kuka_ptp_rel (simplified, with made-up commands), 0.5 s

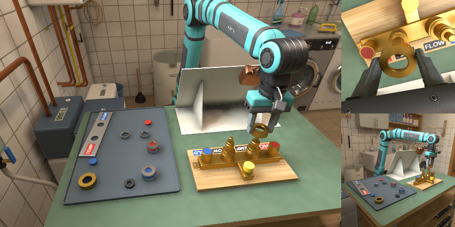R joints -9 9 87 0 84 -167, 742 102 986, 0 0 -100, -8 -100 0, 51. Base. Camera 1201 -222 1392, -81 10 -58, 12 99 0

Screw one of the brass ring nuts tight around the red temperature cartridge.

PTP_REL {A1 0.03, A2 0.19, A3 3.34, A4 0.00, A5 -3.52, A6 -0.03}
GRIP(32.1)
